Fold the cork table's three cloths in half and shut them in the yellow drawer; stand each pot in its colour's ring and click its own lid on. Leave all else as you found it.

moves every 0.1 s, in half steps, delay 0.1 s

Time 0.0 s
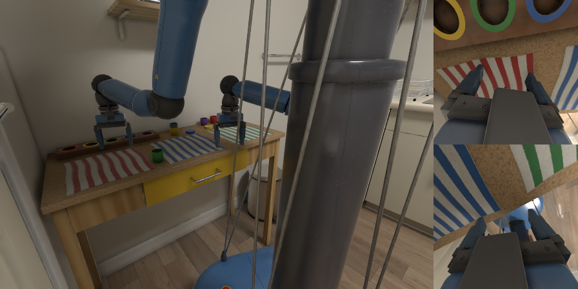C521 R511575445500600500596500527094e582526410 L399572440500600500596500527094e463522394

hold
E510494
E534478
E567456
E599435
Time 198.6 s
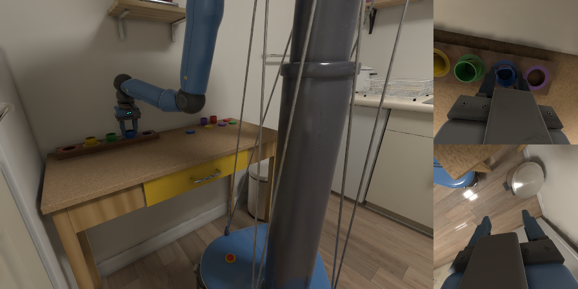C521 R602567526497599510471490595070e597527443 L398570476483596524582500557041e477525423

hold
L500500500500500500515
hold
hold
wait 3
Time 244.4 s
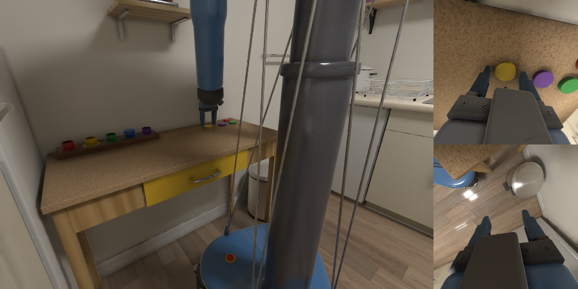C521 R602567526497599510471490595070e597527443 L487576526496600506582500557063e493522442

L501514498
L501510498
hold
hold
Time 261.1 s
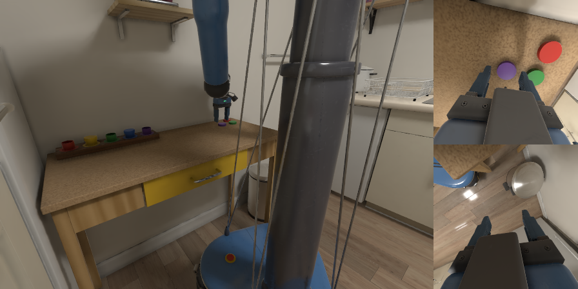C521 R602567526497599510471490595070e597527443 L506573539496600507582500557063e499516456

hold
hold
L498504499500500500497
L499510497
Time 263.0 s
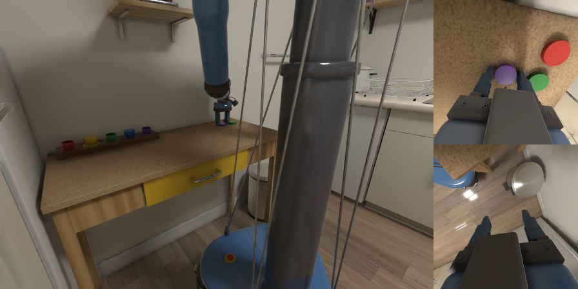C521 R601567526497599510471490595070e597527443 L507579538496600507582500557049e499516455

L500500500500500500494
hold
L500498500500500500494
hold
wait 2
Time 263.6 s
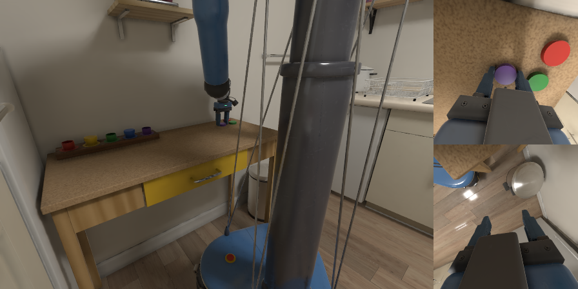C521 R601567526497599510471490595070e597527443 L507579538496600507582500557047e499516455

L499482497
L494464494
L476452484
L458446472
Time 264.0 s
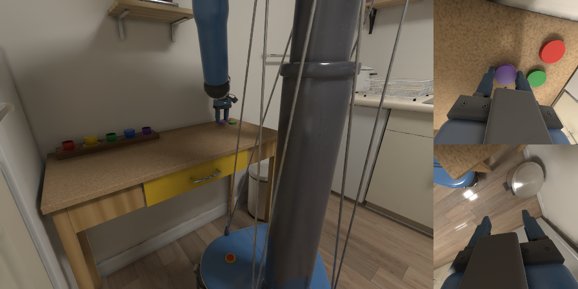C521 R602567526497599510471490595070e597527443 L506573537496600507582500557047e499517454

L442458463
L432476458
L426486456
L426492456
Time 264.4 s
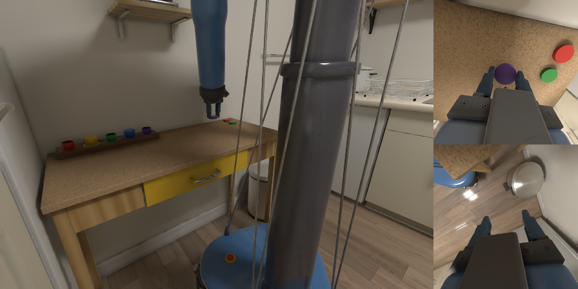C521 R601567526497599510471490595070e597527443 L492565529496600507582499557047e495520447

L424494455
L424494455
L423494457
L424494455
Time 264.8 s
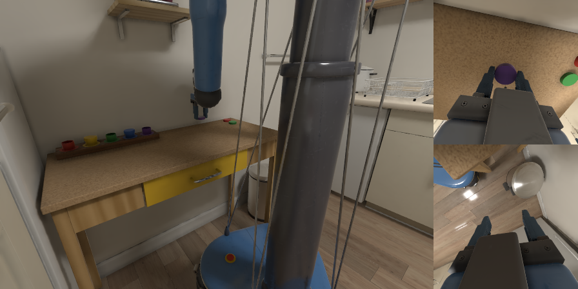C521 R602567526497599510471490595070e597527443 L475564519496600507582499557047e490523439

L424494455
L424494455
L423494457
L424494455
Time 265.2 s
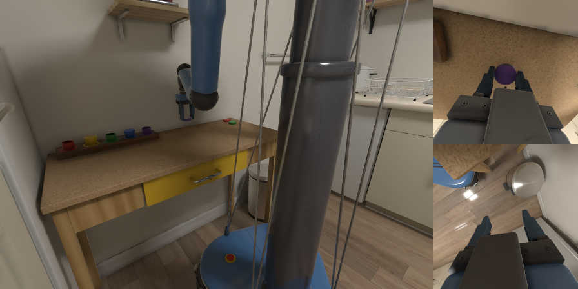C521 R601567526497599510471490595070e597527443 L458562509496600507582499557047e487524433

L424494455
L423494457
L423494457
L423492457
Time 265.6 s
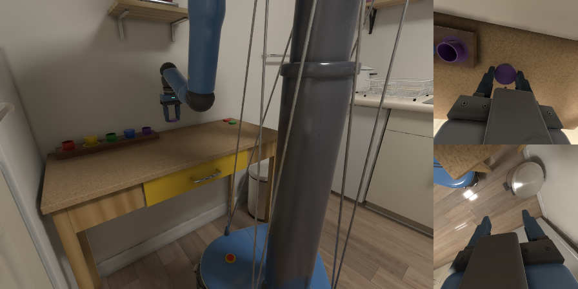C521 R601567526497599510471490595070e597527443 L441561499496600507582499557047e484525430

L422492461
L421494463
L427496467
L436498470
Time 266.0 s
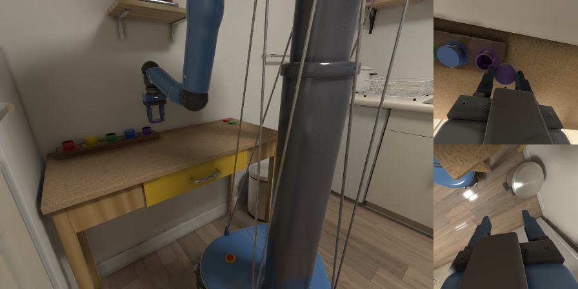C521 R601567526497599510471490595070e597527443 L424560491496600507582499557047e479524430

L453502475
L468502482
L482500490
hold
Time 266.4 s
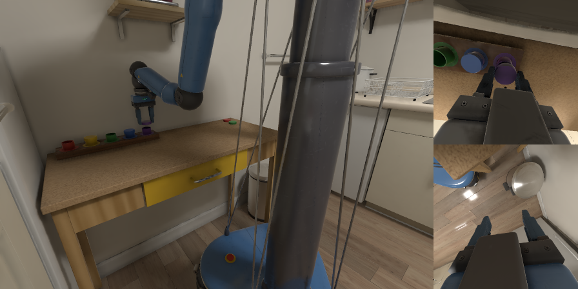C521 R601567526497599510471490595070e597527443 L414560486496600507582499557047e475523431

hold
hold
hold
hold
L502504501
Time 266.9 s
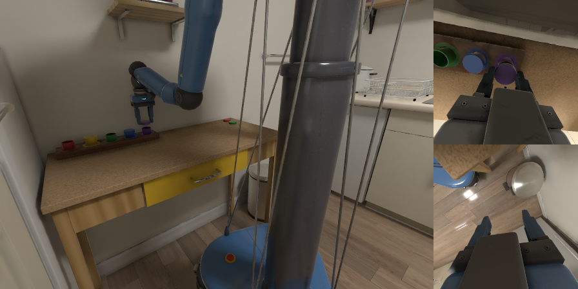C521 R601567526497599510471490595070e597527443 L414560486496600507582500557047e474523431

L502508501
L502510501
L500512500
L500512500
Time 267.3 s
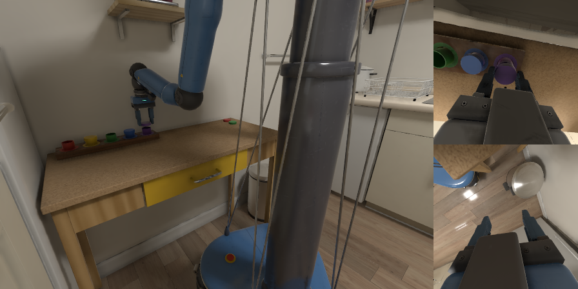C521 R601567526497599510471490595070e597527443 L414562486496600507582500557047e475523431

L500510500
L500508500
L500506500
L500506500
